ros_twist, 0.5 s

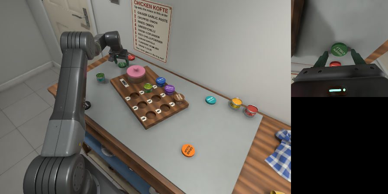R 742 439 38, 32 13 -94, -39 92 0, 74. Base. Camera 79 -293 701, 55 44 -71, 63 -78 0

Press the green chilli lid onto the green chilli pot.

twist: {linear: {x: 0.001, y: -0.001, z: -0.012}, angular: {x: 0.00, y: 0.00, z: 0.00}}
gripper: {position: 0.043}
cmd_vel: {linear: {x: 0.000, y: 0.000}, angular: {z: 0.000}}
